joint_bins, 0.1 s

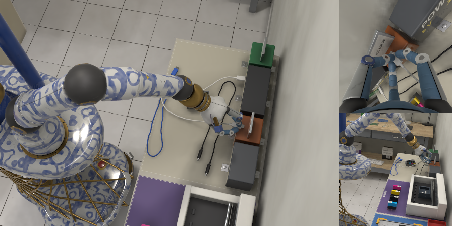R joints -9 39 30 107 -110 30 -67, 615 278 95, 71 14 -69, -68 -16 -72, 11, tips 0 -9 142, 16 0 143, -15 0 143. Torso joints 507. Base. Camera 679 -269 1303, -21 37 -90, 91 41 -4

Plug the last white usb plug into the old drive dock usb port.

128 128 128 128 128 128 129 34 128 127 127 129 129 128 127 129 128 128 128 128 128
